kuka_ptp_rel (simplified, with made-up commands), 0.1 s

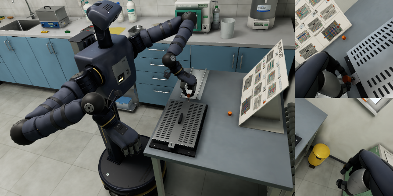R joints 107 88 -83 118 83 -78 31, 459 -401 1083, 0 0 -100, 100 0 0, 5, tips 15 33 124, 16 61 125, 6 44 74, -10 40 66, -21 39 59. L joints 111 39 -114 134 58 -81 109, 444 129 947, 0 1 -100, -99 -17 0, 6, tips 15 -31 124, 16 -59 126, 7 -45 64, -10 -42 58, -21 -41 52. Torso joints 653. Base. Camera 834 -765 1707, -48 63 -61, 85 52 -13

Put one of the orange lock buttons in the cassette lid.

R: GRIP(4.9)
L: PTP_REL {A1 -0.25, A2 -0.16, A3 -0.09, A4 -0.16, A5 -0.27, A6 0.05, A7 0.11}
L: GRIP(0.0)
